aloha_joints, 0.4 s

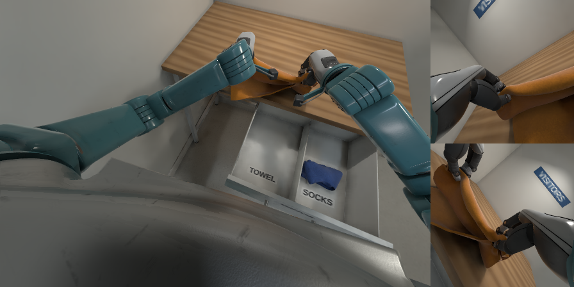R joints 57 38 -53 119 11 -72 45, 592 -145 949, 47 -5 -88, 86 26 44, 3, tips 15 38 124, 27 54 125, 4 57 126. L joints 55 12 -52 105 -11 -87 64, 613 51 950, 47 -5 -88, -87 -19 -46, 1, tips 20 -42 122, 22 -59 126, 4 -57 125. Torso joints 253. Base. Camera 147 18 1284, 39 12 -91, 30 -96 0
[0.958, 0.202, -0.904, 1.831, -0.189, -1.518, 1.114, 0.01, 0.020, -0.042, 0.122, 0.022, -0.059, 0.126, 0.004, -0.057, 0.125, 0.988, 0.655, -0.917, 2.070, 0.185, -1.265, 0.779, 0.03, 0.015, 0.038, 0.124, 0.027, 0.054, 0.125, 0.004, 0.057, 0.126, 0.253, 0.000, 0.000, 0.000]

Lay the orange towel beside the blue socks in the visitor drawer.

[0.887, 0.205, -0.971, 1.887, -0.312, -1.515, 1.179, 0.00, 0.018, -0.061, 0.114, 0.020, -0.042, 0.118, 0.005, -0.049, 0.121, 0.897, 0.732, -0.944, 2.165, 0.059, -1.225, 0.850, 0.00, 0.019, 0.063, 0.113, 0.020, 0.038, 0.118, 0.004, 0.047, 0.121, 0.253, 0.000, 0.000, 0.000]
